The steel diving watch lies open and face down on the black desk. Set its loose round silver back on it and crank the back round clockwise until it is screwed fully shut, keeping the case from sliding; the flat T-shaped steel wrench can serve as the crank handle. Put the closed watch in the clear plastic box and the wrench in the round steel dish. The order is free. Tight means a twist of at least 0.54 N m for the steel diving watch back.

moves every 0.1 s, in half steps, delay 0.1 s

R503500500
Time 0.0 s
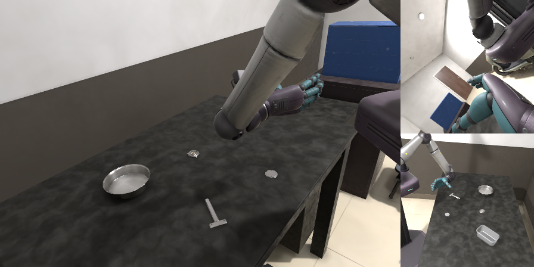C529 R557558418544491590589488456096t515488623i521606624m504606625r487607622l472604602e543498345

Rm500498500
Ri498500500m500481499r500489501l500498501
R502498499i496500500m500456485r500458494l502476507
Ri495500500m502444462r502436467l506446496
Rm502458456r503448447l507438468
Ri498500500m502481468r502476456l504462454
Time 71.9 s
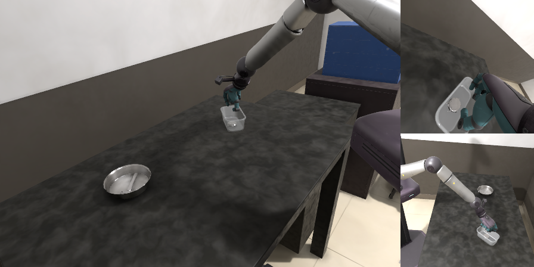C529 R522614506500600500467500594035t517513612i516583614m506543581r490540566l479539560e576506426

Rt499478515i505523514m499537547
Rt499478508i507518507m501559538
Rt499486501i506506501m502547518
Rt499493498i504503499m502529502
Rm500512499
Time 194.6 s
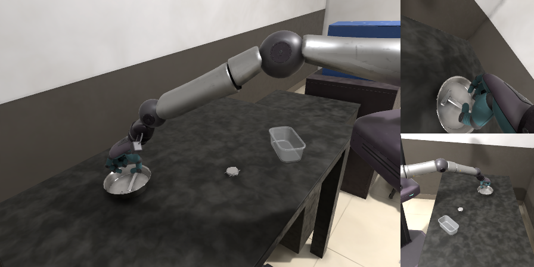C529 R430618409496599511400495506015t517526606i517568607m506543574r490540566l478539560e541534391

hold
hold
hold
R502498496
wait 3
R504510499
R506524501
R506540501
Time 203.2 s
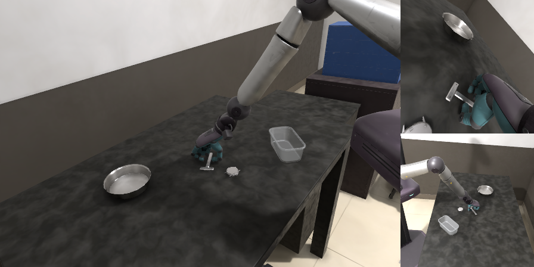C529 R494634442500600501402500520015t517526607i517568608m507543574r490541566l479539560e573511426

R514502544
R510504532498500501500
R507506520
hold
R501504502
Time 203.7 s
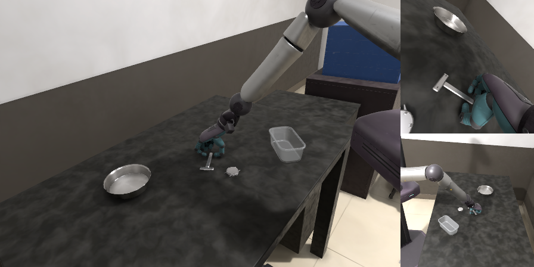C529 R496635448500600500402500520015t517526607i517568608m507543574r490541566l479539560e580516433

hold
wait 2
Rt500505500i500495500
hold
hold
Ri501495501
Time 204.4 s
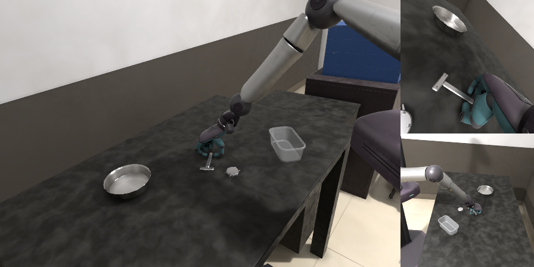C529 R496636448500600500402500521009t517530606i518564607m507543574r490541566l479539560e579516433

hold
Rt501502500i501495500
Rt500503500i500495500
Rt500503500i500495500
Rt500501500i499500500
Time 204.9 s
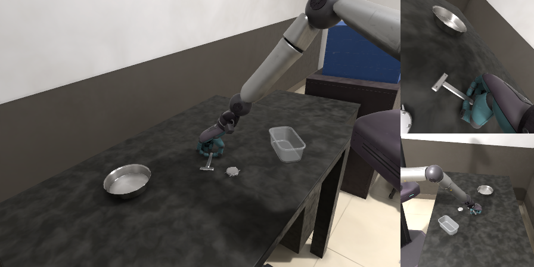C529 R496636448500600500402500521003t517533607i518558608m507543574r490541566l479539560e579516433

Rt500501499i500499499r500500499l500500499
Rt501502498i501498498m500500497r500500497l500500497
Ri501496499
R502494499t500502499m500500497r500500497
R503486498m500500497r500500497l500500498
R502476496m500500497l500501498
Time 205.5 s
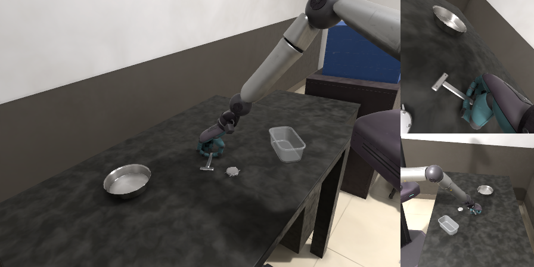C529 R496635448500600500402500521002t518533606i519557608m507543571r491540563l479539557e580516433

R501468494m500500497r499500497l500501498
R500464493
R500462490
R500460486m500501499r500501499l500500499
R497458482
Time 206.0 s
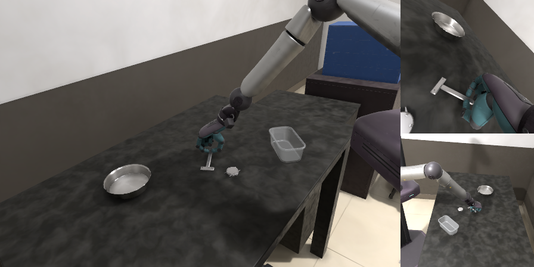C529 R496629447500600500402500521002t518534606i519557608m507543567r490540560l478540554e580510431

R497460478
R497462475
R498470480
R500482486
hold
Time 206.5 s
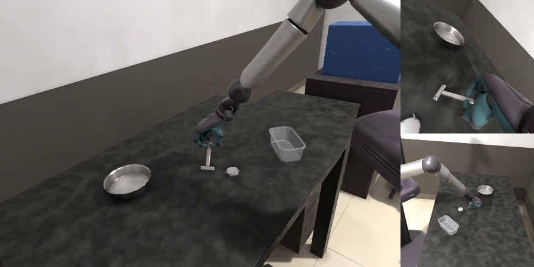C529 R495621442500600500402500521002t518534606i519557608m507544566r490541559l478540554e580503427

hold
hold
R500492490506500498500
R498484480512500496500
R496478466521500495500
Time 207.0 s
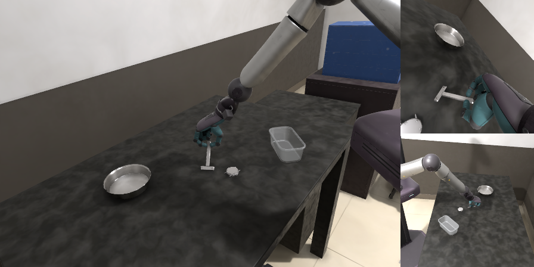C529 R495620441501600503402500520002t518534606i519557608m507544566r490541559l478540554e577500423

R493476459528500495500
R494480453534500493500
R493480451537500493500
R491482450537500493500
R491484450537500493500
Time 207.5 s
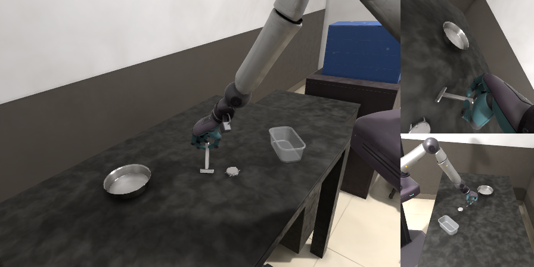C529 R493616432506596526402500520002t518534606i519557608m507544566r490541559l478540554e556491388

R490492448535500495500
R490498448533500494500
R490502448527500496500
R491508450522500497500
R492514454
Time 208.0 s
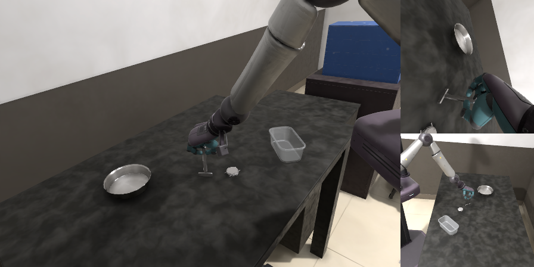C529 R491615422509588546402500521002t517534606i519557608m507544566r490541559l478540554e547499352

R493516463
R497514478
R500508490502500499500t501503499i500497499
hold
Rt500503501i500497501m499499508r500499507l501499506
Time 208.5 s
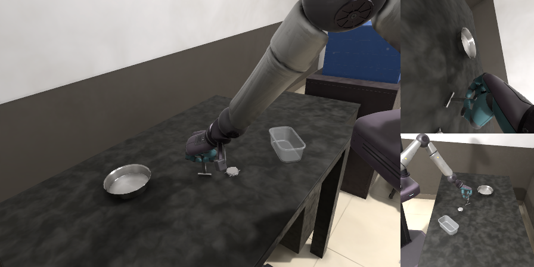C529 R489618417510587549402500521000t518537605i519553607m507544566r490541559l478540554e546504343

R502500499t500503501
hold
Rt500504500
Rt500504500
Rt500500499
Rt500501499i500496498m500500499r500500499l500500499
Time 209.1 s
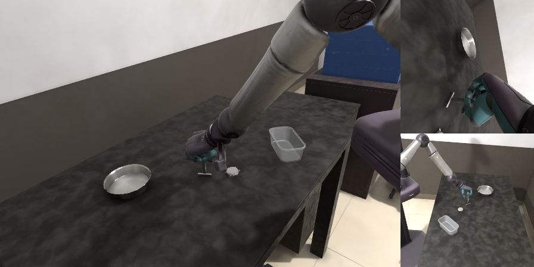C529 R489618417510587549402500521000t518540606i519552608m506543574r490540565l479539559e546504343

R502500499m500500497r500500498l500500497
R500500497t500502499i501497498r500500497
R501502494m500500497
R499502488m500500498r500501498l500501498
R500502483m500501498
R499502481m500501498r500501499
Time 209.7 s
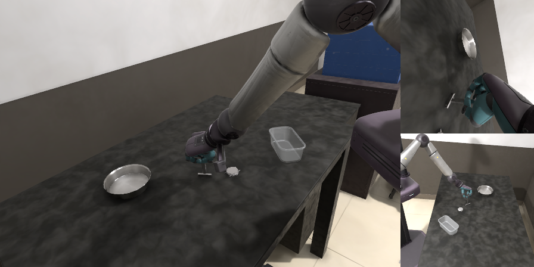C529 R489618415510587549402500520000t517539606i520551608m506543569r490541561l478540556e546505341

R500500483
R501500487
R501500492
hold
hold
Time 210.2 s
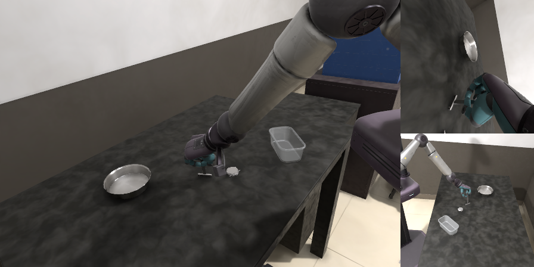C529 R488618412510587549402500521000t517539606i520551608m506544568r490541561l478540555e546505338

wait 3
R501500502t500501499
Ri500499499
hold
hold
Rt499501501i500499500
hold
Rt499502501
Rt500501501i500499500
Rt500501501
Rt500501501i500499500
Rt500501501
Rt500501501i500499500
Rt500501501
Rt500501501i500499500
Rt500501501
Rt500501501i500499500
Rt500501501
Rt500501501i500499500
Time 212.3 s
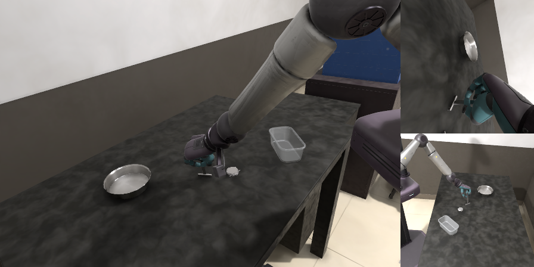C529 R488618412510587549402500521000t516541612i519553612m506544568r490541561l478540555e546505338

Rt500501501
Rt500501501i500499500
Rt500501501
Rt500501501i500499500
Rt500501501
Rt500501501
Rt500501501i501499500
Rt500501501
Rt500501501
Rt500501501i501499500
Rt500501501
Rt500501501
Rt500501501i500499500
Rt500501501
Rt500501501
Rt500501501
Rt500501501i501499500
Rt500501501
hold
Rt499501501
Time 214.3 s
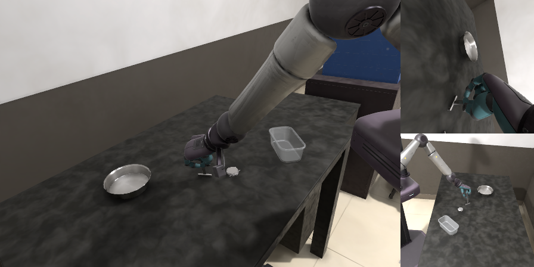C529 R488618412510587549402500521000t515542618i521554615m506544568r490541561l478540555e546505338

Ri500499500
hold
Rt499501501
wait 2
Rt498502501i500499500
Re499498508
Rt497502500e498492518
Rt497502500e499488526
Ri500499500e500486527
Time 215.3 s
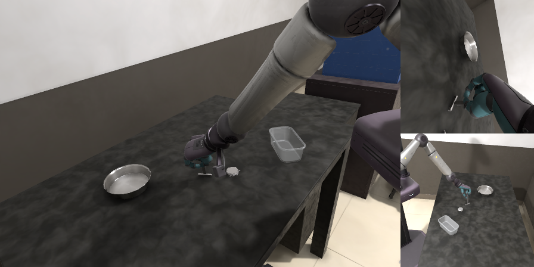C529 R488618412510587549402500521000t513544620i521554615m506544568r490541561l478540555e546504341

Rt497502500e501486529
R502500499t499500501i500499500e500486532
Rt500498501i500499500e500484534
Rt500497502i500499500e502482540
Rt500496502i500499500e502482548
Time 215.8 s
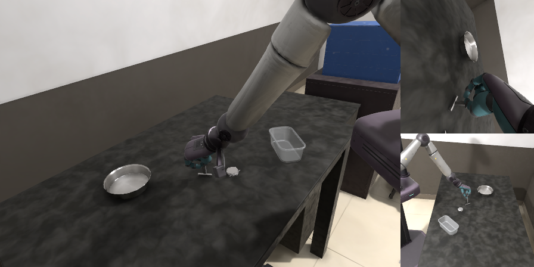C529 R488619412510587549402500521000t510544621i521553615m506544568r490541561l478540555e547500348

Ri500499500e504480554
R501498502t500497501i500499500e505480563
Rt500497501i500499500e508480573
Ri500499500e509482582
R503498500t499498501i500499500e509486579
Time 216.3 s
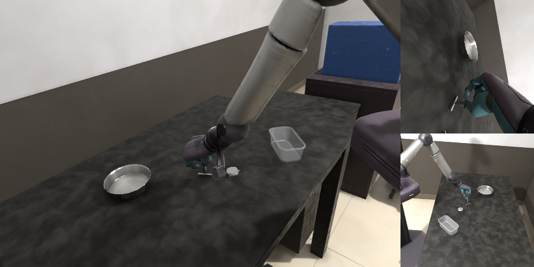C529 R488619412510587549402500521000t510539623i521551615m506544568r490541561l478540555e548495362

R506496501i500499500e508492553
R507494503500502500500i500499500e505496524
R506490501i500499500
R506486498i500499500
R503484493i500499500
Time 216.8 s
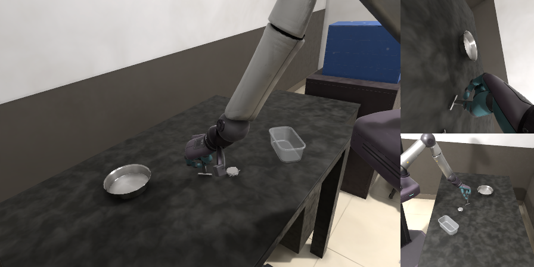C529 R489618413511587549402500522000t509538624i521550615m506544568r490541561l478540555e550493369

R501486487i500499500
R499494481i500499500
R497502475i500499500
R496510471
R495514469i499499500
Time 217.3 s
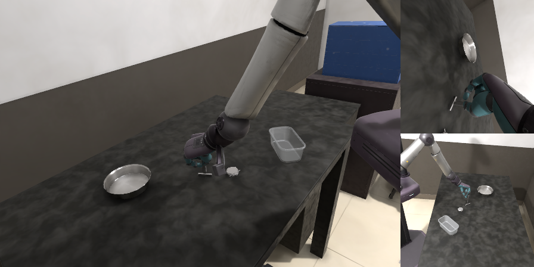C529 R488616409511587549402500522000t509538624i521549615m506544568r490541561l478540555e550492366

R497518468
R496522466i500499500
R495524469i500499500
R496524473i500499500
R498522480i500499500
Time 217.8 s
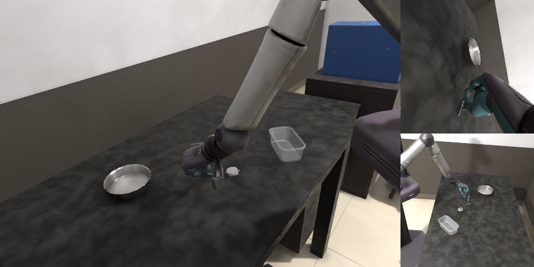C529 R487621402511587549402500522000t509538624i520547615m506544568r490541561l478540555e548496362

R500518486i500499500
Ri500499500
R502504496i500499500
Ri500499500
Ri500499500
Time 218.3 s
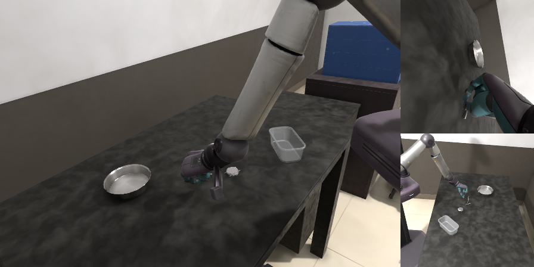C529 R486624400511587549402500522000t509538624i520546615m506544568r490541561l478540555e546498361

Ri500499500
Ri500499500
hold
hold
hold
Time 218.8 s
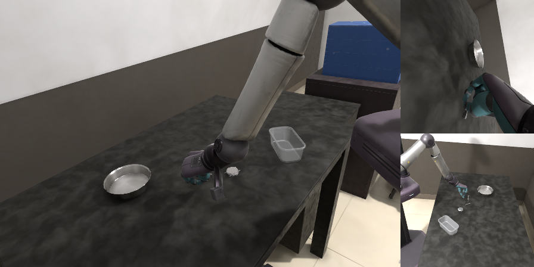C529 R487624400511587549402500522000t509538624i520545615m506544568r490541561l478540555e546498361

hold
hold
Rt500499500i500503502
Rt501488502i500515508m500500501
Rt503474503i498533512m500500503r500500502
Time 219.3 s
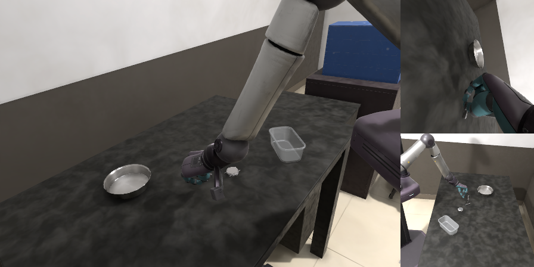C529 R487624400511587549402500522000t509535624i520549618m506544568r490541561l478540555e546498361

Rt505459501i497549508m500499505r500499503l501500502
Rt506464499i496544501m500500505r500499505l501499503
Rt504476497i496526497r500499503l501499504
Rt502487497i498512497r500500502
hold
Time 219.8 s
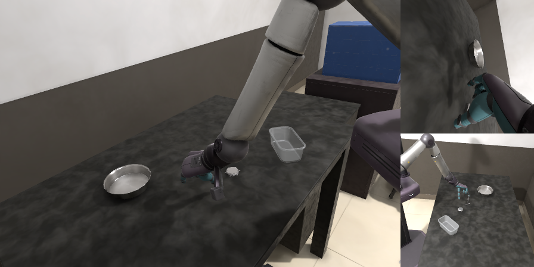C529 R487624400511587549402500522066t515492624i516602625m506544574r490540565l479539559e546498361

hold
R501478494494498502500t500511501i500488501
R500456490488498504500
R501426487475498506500t500515501i500487500
R503410490466500507500t500512500i500490500
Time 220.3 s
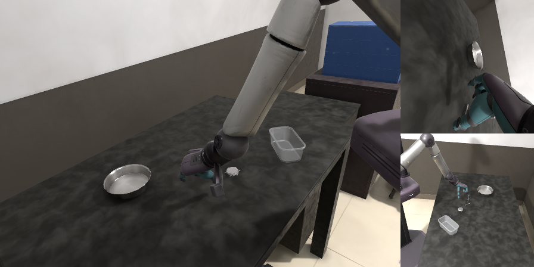C529 R486620399509589545402500521055t516498624i516592626m506544574r490540566l479539559e550492364

R505404504461500508500t499512500i499488500
R507410517459500507500t499512500i499488500
R509424530459500507500t500511500i500489500
R511438539459500507500t500510500
R512456548459500507500t500509500i500495500
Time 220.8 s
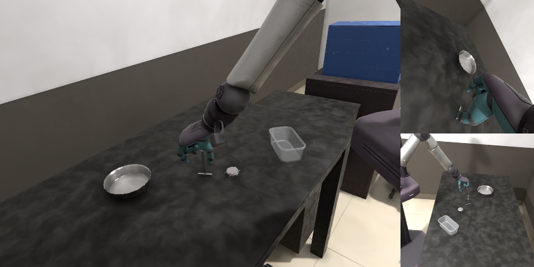C529 R487601400504598517402500521029t515516625i515576626m506544574r490540566l479539559e564478375

R514468554460500509500t500501499i500495499
R514476561458500510500t501515496i502480495m500500498r500500498l500500498
R515482566458500510500t501505499i501494499m500499500r500499500l499500500
R514488568457500508500t502518496i502484496m500500498r500500498l500500498
R517494569459500507500t500495502i499509503m500500501r500500501l500500501
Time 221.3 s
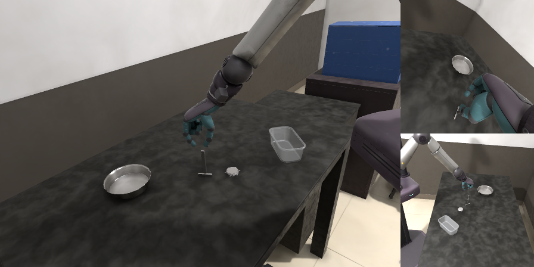C529 R489595413496598482402500521007t516530622i517561623m506543573r490540565l478539559e572478395

R518500571459500507500m500500501e505540570
R518506573460500509500e502550572
R518516573458500510500t499496501i499504500e499562579
R516524567458500510500
R513536550460500509500
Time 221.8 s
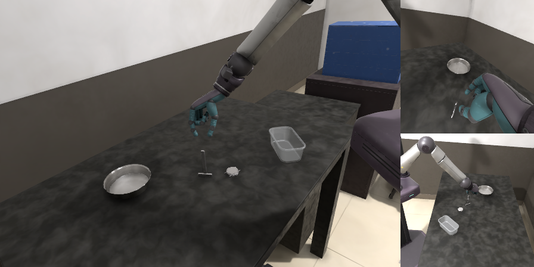C529 R492596427491589456402500521017t515524624i515569625m506543574r490540566l478539559e573489411

R509546530460500509500
R504564509463500507500
R502580496467500506500
R499574478479502505500
R498558470
